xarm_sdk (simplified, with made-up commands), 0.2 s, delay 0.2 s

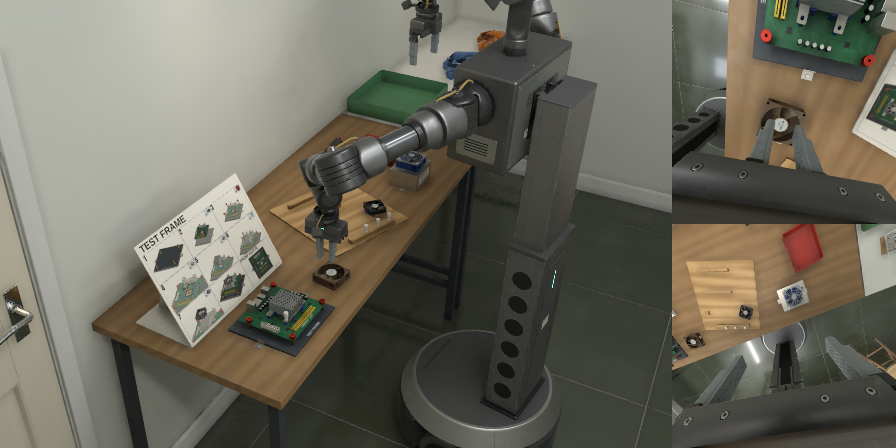R 376 -90 489, 0 0 -100, 0 -100 0, 110. L 312 485 102, 0 0 -100, 99 12 0, 26. Base. Camera -740 1876 1400, 49 -67 -56, -80 -59 1
right.set_servo_cartesian([375.8, -89.7, 489.4, 179.9, 0.0, 0.0])
right.set_gripper_position(850)
left.set_servo_cartesian([312.4, 484.7, 102.0, 179.9, 0.0, 97.0])
left.set_gripper_position(202)
base.move(0.0, 0.0, 0.0)

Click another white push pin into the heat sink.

right.set_servo_cartesian([376.1, -90.0, 489.3, 180.0, 0.0, 0.0])
left.set_servo_cartesian([334.1, 357.0, 102.0, 180.0, -0.2, 96.3])
